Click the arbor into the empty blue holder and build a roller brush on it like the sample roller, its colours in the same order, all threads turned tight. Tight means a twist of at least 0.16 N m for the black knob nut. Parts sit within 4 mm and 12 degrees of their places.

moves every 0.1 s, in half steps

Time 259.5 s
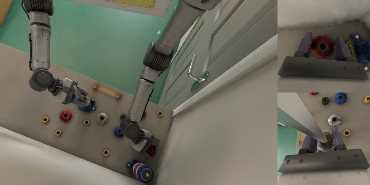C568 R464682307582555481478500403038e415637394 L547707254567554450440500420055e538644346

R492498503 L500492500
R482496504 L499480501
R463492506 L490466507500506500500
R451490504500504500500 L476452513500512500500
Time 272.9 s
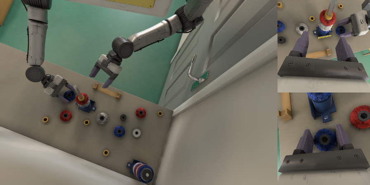C568 R442706318576555465458500409055e413633400 L478671324448555435422500563067e573633394

R501460499 L547518484500486500500
R506436497499498499500 L568524477500480500497
R508416494499496499500 L582528475500476500500
R511406492500494500500e482480524 L589530470500476500497
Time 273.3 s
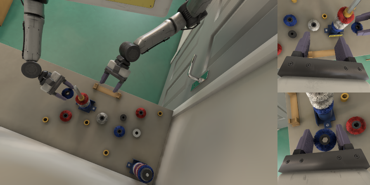C568 R443694317576555466459500409055e410630405 L491676320456554428415500552061e576630398

R513398490500494500500 L592532470500474500500
R514398489500494500500 L593532472499474499497
R513396490501494499500 L589532473500474500500
R513396490500494497500 L591532472500474500497
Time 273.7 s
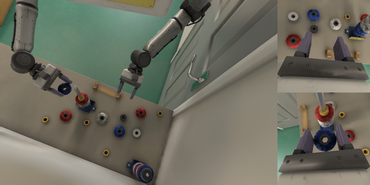C568 R445673315577555469463500407055e405626408 L510683314470554422407500536055e577626403

R514396489499494499500 L592532470500474500500
R514398489500494500500 L591530472499474499497
R514398489500494500500e482502484 L591530472499474499500
R516404487499494499500 L591532472500474500497
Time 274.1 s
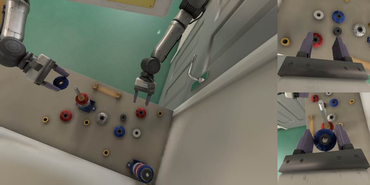C568 R448653313579555472466500406055e400625406 L527689308483554418402500520049e576625406

R528424486499494499500 L592532473500476500500
R541448482 L591530472500476500497e500508489
R554474477501494499500 L586528473501476499500
R558492476 L579526475501478499497
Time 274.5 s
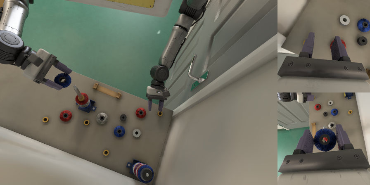C568 R456639309580555475470500404055e400629398 L549696302500554416400500500043e575627404

R545502480500496500500 L558520482500482500500
R528504489 L534512492500488500500
R513502496500498500500 L513506499
L504502499
